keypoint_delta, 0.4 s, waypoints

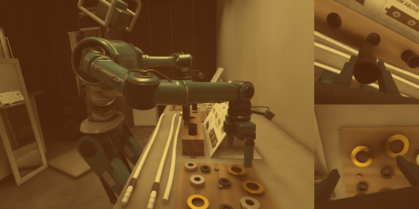R 246 310 545, 1 100 0, 4 0 -100, 110. L 132 211 890, 0 100 1, 4 1 -100, 39. Base. Camera 388, -2 23 97, 100 7 0

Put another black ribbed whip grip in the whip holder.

R500500500 L496502489500500508501501488
